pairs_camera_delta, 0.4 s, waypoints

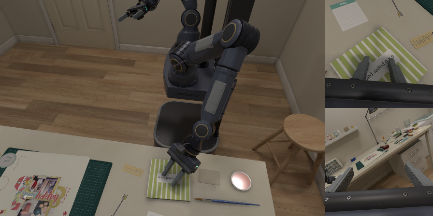R -190 -487 1154, -52 66 -53, -78 -12 61, 110. L 26 254 776, -51 82 25, -64 -56 53, 40. Camera 761, 0 -69 -73

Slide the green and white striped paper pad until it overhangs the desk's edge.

R: position x=+0 y=+0 z=-1 | L: position x=+4 y=-20 z=+24 rotation rx=+0.3 ry=+0.1 rz=-0.2 grip=+1
